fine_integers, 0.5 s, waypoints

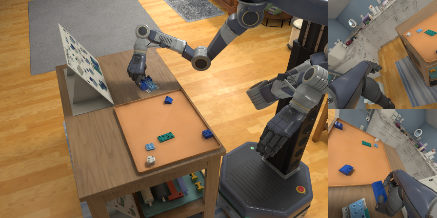R 509 -425 72, 2 0 -100, 73 68 2, 15, tips 17 26 107, 17 67 108, 6 45 63, -10 43 55, -22 42 51. L 382 238 180, 0 0 -100, -100 0 0, 96, tips 15 12 123, 21 -106 124, 4 -106 125, -13 -107 122, -28 -104 102. Camera 1009 638 920, -38 -65 -65, -84 53 -5
50935,-42535,7154,12502,28631,141,1532,1659,2566,10678,1714,6725,10807,626,4472,6310,-1008,4323,5540,-2189,4174,5067,38155,23792,18023,22192,-22213,25,9600,1507,1200,12309,2111,-10567,12423,401,-10620,12530,-1254,-10690,12154,-2814,-10437,10222

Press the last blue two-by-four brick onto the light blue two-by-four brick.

45325,-48461,5696,11370,29118,90,35,1673,3243,10369,1826,6024,10525,627,4474,6301,-1022,4354,5519,-2148,4172,5066,38150,23796,18028,22189,-22209,36,9600,1502,1199,12308,2112,-10567,12423,401,-10620,12530,-1256,-10690,12154,-2816,-10436,10223
